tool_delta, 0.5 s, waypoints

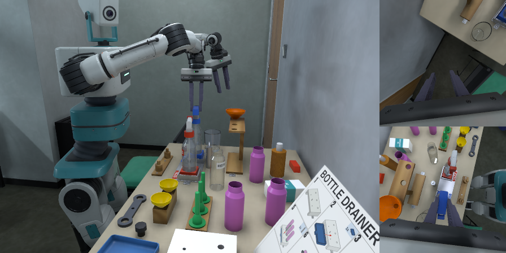R 26 250 1109, -2 97 -26, -100 0 7, 24. L 179 214 1422, 22 97 13, -84 26 -48, 46. Base. Camera 483, 0 28 96, 100 1 0

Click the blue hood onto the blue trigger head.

R499500507500501501476 L500500500 B500500500
